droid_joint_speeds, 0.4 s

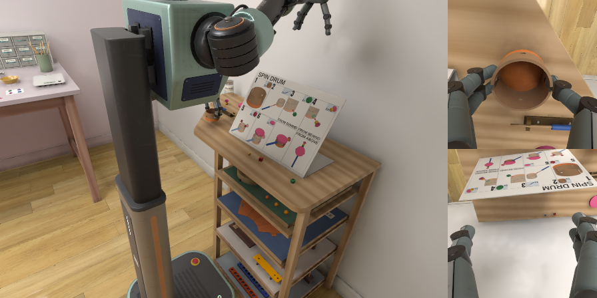R joints 108 -22 7 7 -114 -66, 623 4 1413, 0 0 -100, 0 100 0, 126, tips 0 -75 146, 12 74 147, -12 74 147. L joints 0 31 107 32 -104 -79, 413 372 971, 0 0 -100, -4 100 0, 64, tips 0 41 145, 12 -40 147, -12 -41 147. Torso joints 880. Base. Camera -299 -727 1544, 50 69 -52, 82 -57 3

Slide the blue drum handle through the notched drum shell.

[0.00, 0.00, 0.00, 0.00, 0.00, 0.00, 0.00, 0.000, 0.000, 0.000, 0.000, 0.000, 0.000, 0.000, 0.000, 0.000, 0.00, 0.02, 0.03, 0.02, -0.03, 0.02, 0.61, 0.000, 0.000, 0.000, 0.000, 0.000, 0.000, 0.000, 0.000, 0.000, 0.000, 0.000, 0.000, 0.000]
